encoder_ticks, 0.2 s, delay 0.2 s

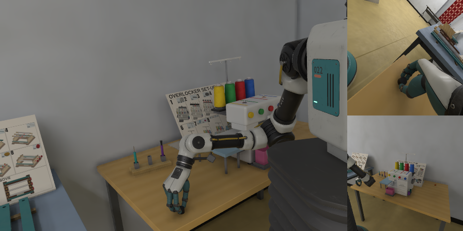R joints -5 34 108 57 -67 -39, 391 -302 741, 0 1 -100, 69 72 1, 18, tips 15 31 124, 24 64 125, 6 63 124, -10 40 60, -21 40 54. Torso joints 332. Base. Camera 405 499 1277, -3 -97 -25, -99 6 -10
1988,2439,3279,2697,1283,1601,18,15,31,124,24,64,125,6,63,124,-10,40,60,-21,40,54,332,0,0,2048

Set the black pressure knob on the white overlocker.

1993,2487,3321,2732,1258,1620,3,18,58,113,21,49,120,5,52,119,-10,41,57,-21,41,52,332,0,0,2048
